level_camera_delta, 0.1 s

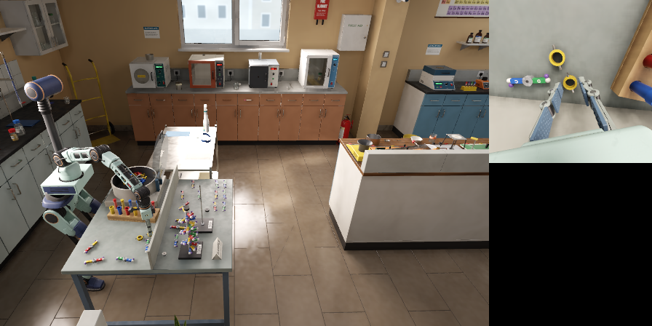R -570 1311 1405, 1 100 0, -39 0 92, 40. Base. Camera 1351, 1 51 86, 100 -1 0

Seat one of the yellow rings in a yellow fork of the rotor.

R500510500500500500500 B500500500
